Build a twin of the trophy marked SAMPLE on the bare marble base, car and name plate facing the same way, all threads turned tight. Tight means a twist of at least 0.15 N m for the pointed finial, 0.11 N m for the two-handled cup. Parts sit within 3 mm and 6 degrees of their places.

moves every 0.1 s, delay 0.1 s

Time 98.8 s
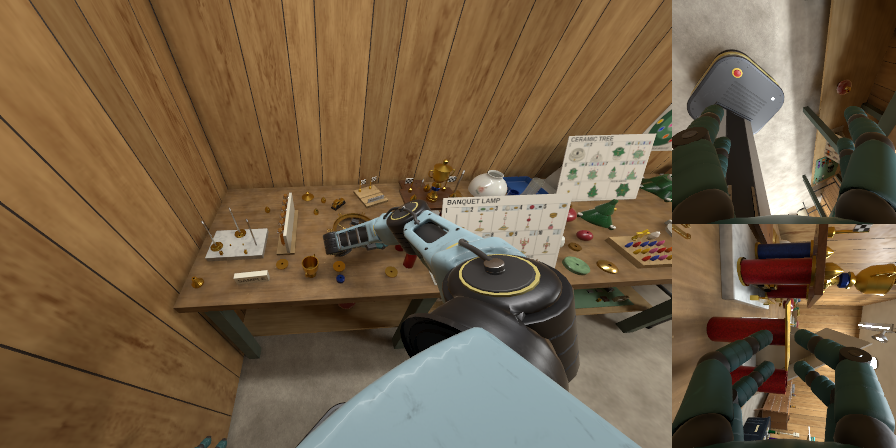C545 R550650385593514534513401505020t519482631i519518631m481518631r481482631e542589332 L436670235521592533504466594112t519566631i519434631m481434631r481566631e469612154 E458545

R516500505e506493503
R515499505e504493503
R512499504e504494502
R507499502
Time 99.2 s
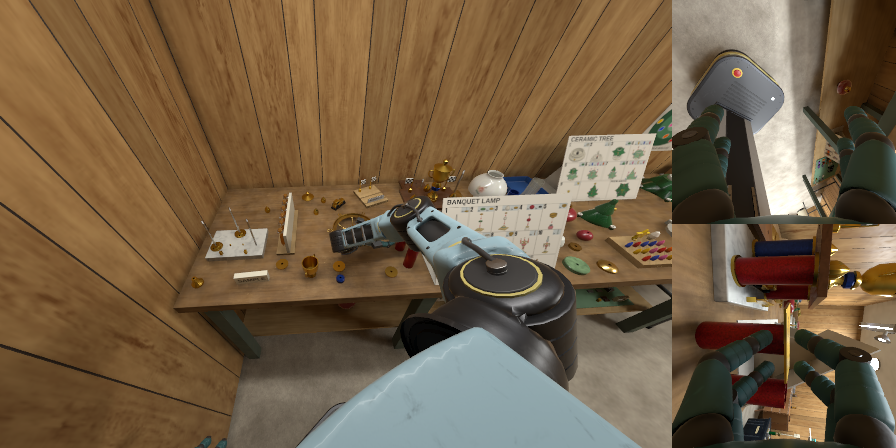C545 R555650387593514534513401505020t519482631i519518631m481518631r481482631e544588333 L436670235521592533504466594112t519566631i519434631m481434631r481566631e468612154 E458545

hold
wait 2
Rt500504500i500495500m500495500r500505500
hold
Rt500504500i500495500m500495500r500505500
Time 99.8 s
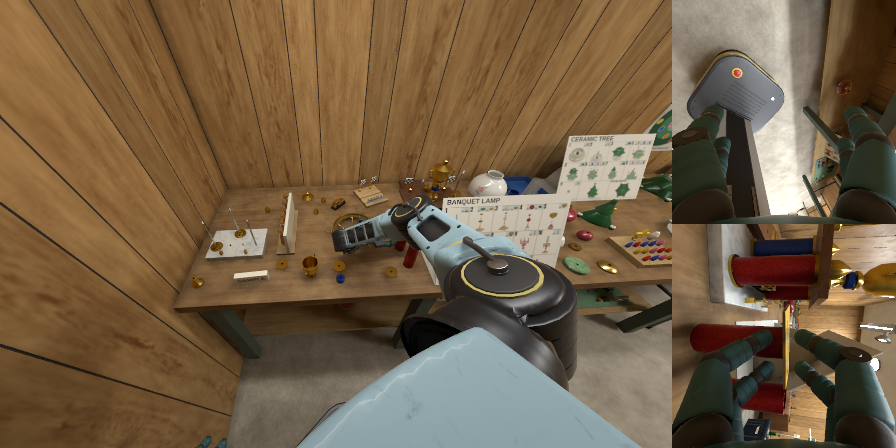C545 R556650388593514534513401505018t519482631i519517631m481517631r481483631e544587333 L436670235521592533504466594112t519566631i519434631m481434631r481566631e468612154 E458545

Rt500504500i500495500m500495500r500505500
Rt500504500i500495500m500495500r500505500
Rt500504500i500495500m500495500r500505500
Rt500504500i500495500m500495500r500505500
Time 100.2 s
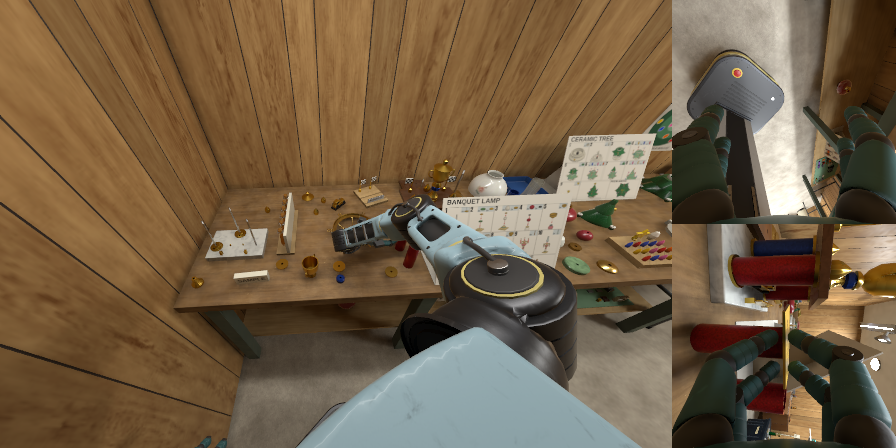C545 R556650388593514534513401505007t519488631i519511631m481511631r481489631e544587333 L436670235521592533504466594112t519566631i519434631m481434631r481566631e468612154 E458545

Rt500504500i500499500m500495500r500505500
Rt500504500i500501500m500500499r500502500
Rt500505500m500500499r500500499
Rt500502499i500492497m500492497r500507497
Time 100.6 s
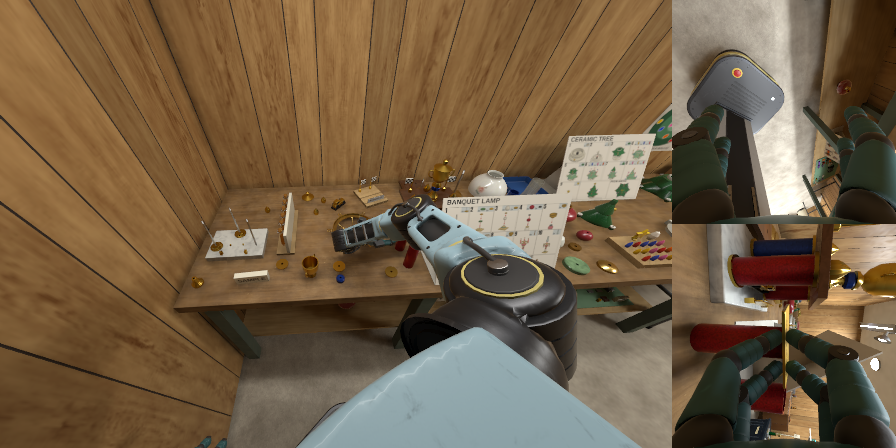C545 R556650388593514534513401505001t519492631i519510632m481509632r481492632e544587333 L436670235521592533504466594112t519566631i519434631m481434631r481566631e468612154 E458545

Rt500505497i500484493m500485494r500513494
Rt500508495i500479490m500480491r500517492
Ri500482491m500482491
Ri500484492
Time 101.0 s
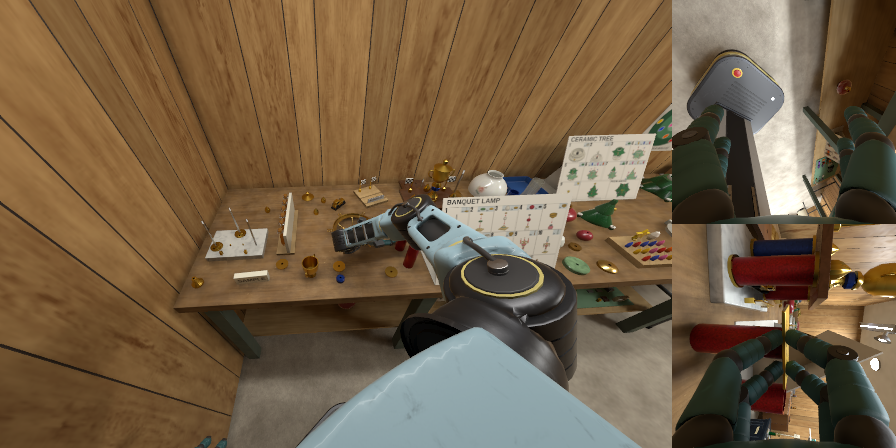C545 R556650388593514534513401505000t519493631i519507631m481507631r481493631e544587333 L436670235521592533504466594112t519566631i519434631m481434631r481566631e468612154 E458545

R498499499
R494498497
R490498495500499501500e495496502
R487497494e492495503
R485496494500499502500e492494504
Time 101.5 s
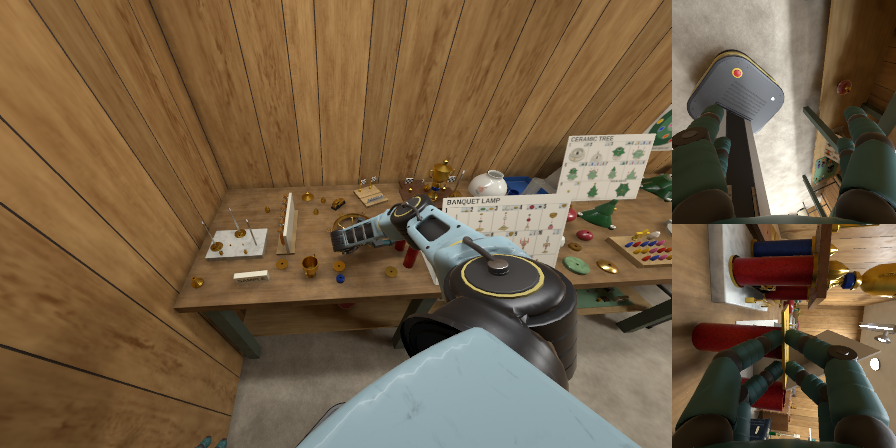C545 R555650387593515534514401505000t519493630i519507631m481507631r481493631e543587334 L436670235521592533504466594112t519566631i519434631m481434631r481566631e468612154 E458545

R486495494499500503500e496492504
R488494495497500509500e505484507
R491492496494500515500e518476508
R493490496492501523500e530469508
